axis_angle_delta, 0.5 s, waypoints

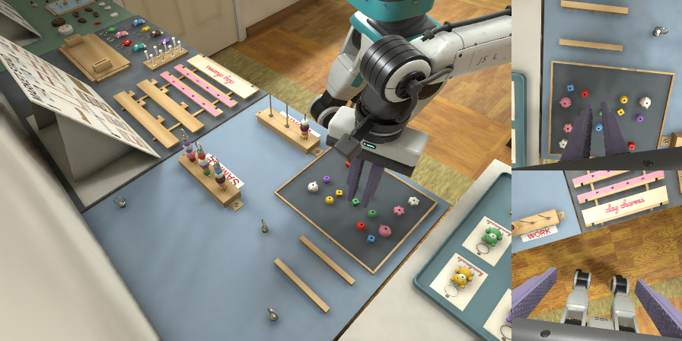R 366 69 262, 0 0 -100, 0 -100 0, 128. L 409 562 71, 0 0 -100, 62 -78 0, 16. Base. Camera 649 843 565, -13 -63 -77, -95 30 -8

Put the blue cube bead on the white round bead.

right position: 0.0 0.0 0.0; rotation: -0.90 0.42 -0.04 0.1
left position: -0.3 5.8 -2.3; rotation: 0.14 0.03 0.99 4.0
